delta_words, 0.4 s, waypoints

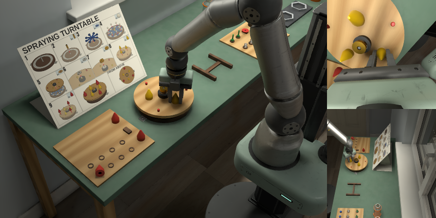R 48 920 1006, 0 100 0, 99 0 -15, 26. Camera 978, 0 69 72, 100 -1 0

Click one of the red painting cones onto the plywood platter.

R right 0 tipaway 0 open 12
